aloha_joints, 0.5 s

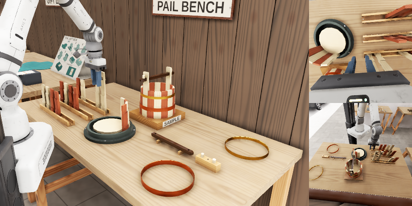R joints 33 25 110 -1 45 22, 475 -270 186, 0 -1 -100, 81 58 0, 28. Torso joints 506. Base. Camera -790 -354 547, 93 -14 -35, -15 -99 1
[0.573, 0.438, 1.912, -0.011, 0.786, 0.386, 0.25, 0.506, 0.000, 0.000, 0.000]

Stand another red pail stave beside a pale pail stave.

[0.378, 0.515, 1.833, -0.006, 0.793, -0.459, 0.25, 0.506, 0.000, 0.000, 0.000]
